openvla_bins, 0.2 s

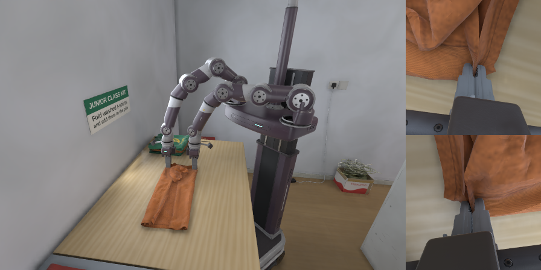R -202 176 1152, -2 94 33, -8 33 -94, 6. L -47 185 1138, -2 94 33, 9 -33 94, 4. Base. Camera 647, 2 -91 -40

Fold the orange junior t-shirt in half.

128 128 128 128 128 128 11 128 128 128 128 128 129 0 128 128 128
